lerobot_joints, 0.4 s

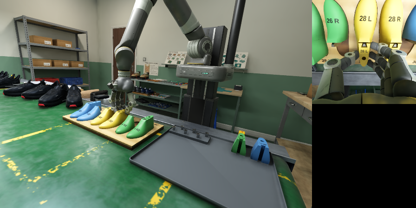R joints 26 40 0 118 -7 25 55, 468 -209 78, -1 -1 -100, 6 -100 1, 25, tips 0 -25 175, 30 24 178, 0 24 178, -30 20 177. Torso joints 853. Base. Camera 966 358 317, -78 -57 -26, -60 80 7
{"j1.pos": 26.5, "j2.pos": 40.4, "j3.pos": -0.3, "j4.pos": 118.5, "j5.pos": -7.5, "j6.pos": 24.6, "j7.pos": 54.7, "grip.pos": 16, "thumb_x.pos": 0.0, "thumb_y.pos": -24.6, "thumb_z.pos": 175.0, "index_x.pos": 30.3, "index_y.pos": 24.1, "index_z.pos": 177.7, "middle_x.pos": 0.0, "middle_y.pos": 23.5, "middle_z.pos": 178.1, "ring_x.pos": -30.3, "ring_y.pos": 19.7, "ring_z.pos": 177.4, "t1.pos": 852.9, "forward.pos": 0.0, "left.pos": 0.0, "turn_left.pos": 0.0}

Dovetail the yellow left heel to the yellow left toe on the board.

{"j1.pos": 26.5, "j2.pos": 40.5, "j3.pos": -0.3, "j4.pos": 118.5, "j5.pos": -7.3, "j6.pos": 24.3, "j7.pos": 54.8, "grip.pos": 20, "thumb_x.pos": 0.0, "thumb_y.pos": -28.6, "thumb_z.pos": 175.2, "index_x.pos": 30.3, "index_y.pos": 28.0, "index_z.pos": 177.9, "middle_x.pos": 0.0, "middle_y.pos": 27.5, "middle_z.pos": 178.3, "ring_x.pos": -30.3, "ring_y.pos": 23.7, "ring_z.pos": 177.6, "t1.pos": 852.8, "forward.pos": 0.1, "left.pos": 0.0, "turn_left.pos": 0.0}
